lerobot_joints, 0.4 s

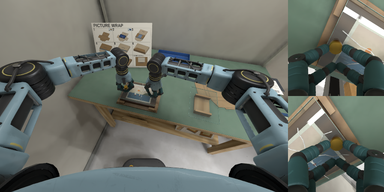R joints 79 21 -90 84 79 -84 -156, 498 -52 66, 1 0 -100, -78 -63 -1, 20, tips 19 -17 130, 19 19 130, -19 6 126, -19 -7 127. L joints 86 25 -100 77 89 -78 154, 537 111 66, 0 0 -100, 20 -98 0, 20, tips 19 18 130, 19 -19 131, -19 -6 126, -19 7 126. Torso joints 768. Base. Head 0 55. Camera 128 0 577, 57 0 -82, 0 -100 0
{"right_j1.pos": 78.5, "right_j2.pos": 21.3, "right_j3.pos": -90.4, "right_j4.pos": 83.8, "right_j5.pos": 79.4, "right_j6.pos": -83.9, "right_j7.pos": -155.9, "right_grip.pos": 18, "right_thumb_x.pos": 19.0, "right_thumb_y.pos": -16.9, "right_thumb_z.pos": 129.9, "right_index_x.pos": 18.6, "right_index_y.pos": 19.3, "right_index_z.pos": 130.5, "right_middle_x.pos": -18.6, "right_middle_y.pos": 6.2, "right_middle_z.pos": 126.5, "right_ring_x.pos": -18.6, "right_ring_y.pos": -7.1, "right_ring_z.pos": 126.5, "left_j1.pos": 85.7, "left_j2.pos": 25.2, "left_j3.pos": -99.5, "left_j4.pos": 76.7, "left_j5.pos": 88.8, "left_j6.pos": -78.1, "left_j7.pos": 153.5, "left_grip.pos": 18, "left_thumb_x.pos": 18.7, "left_thumb_y.pos": 17.5, "left_thumb_z.pos": 129.7, "left_index_x.pos": 18.6, "left_index_y.pos": -19.0, "left_index_z.pos": 130.7, "left_middle_x.pos": -18.6, "left_middle_y.pos": -6.0, "left_middle_z.pos": 126.1, "left_ring_x.pos": -18.6, "left_ring_y.pos": 7.3, "left_ring_z.pos": 126.1, "t1.pos": 768.0, "forward.pos": 0.0, "left.pos": 0.0, "turn_left.pos": 0.0, "pan.pos": 0.1, "tilt.pos": 55.1}

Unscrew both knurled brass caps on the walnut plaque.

{"right_j1.pos": 77.1, "right_j2.pos": 19.1, "right_j3.pos": -87.6, "right_j4.pos": 79.2, "right_j5.pos": 78.0, "right_j6.pos": -85.2, "right_j7.pos": -115.1, "right_grip.pos": 35, "right_thumb_x.pos": 19.0, "right_thumb_y.pos": -26.1, "right_thumb_z.pos": 130.7, "right_index_x.pos": 18.6, "right_index_y.pos": 26.5, "right_index_z.pos": 130.4, "right_middle_x.pos": -18.6, "right_middle_y.pos": 24.5, "right_middle_z.pos": 130.6, "right_ring_x.pos": -18.6, "right_ring_y.pos": -23.7, "right_ring_z.pos": 130.6, "left_j1.pos": 85.4, "left_j2.pos": 27.1, "left_j3.pos": -98.8, "left_j4.pos": 76.7, "left_j5.pos": 88.8, "left_j6.pos": -78.4, "left_j7.pos": 108.0, "left_grip.pos": 34, "left_thumb_x.pos": 18.4, "left_thumb_y.pos": 26.5, "left_thumb_z.pos": 130.6, "left_index_x.pos": 18.6, "left_index_y.pos": -26.1, "left_index_z.pos": 130.6, "left_middle_x.pos": -18.6, "left_middle_y.pos": -24.3, "left_middle_z.pos": 130.3, "left_ring_x.pos": -18.6, "left_ring_y.pos": 23.9, "left_ring_z.pos": 130.2, "t1.pos": 767.1, "forward.pos": -0.1, "left.pos": 0.1, "turn_left.pos": 0.0, "pan.pos": 0.1, "tilt.pos": 54.9}
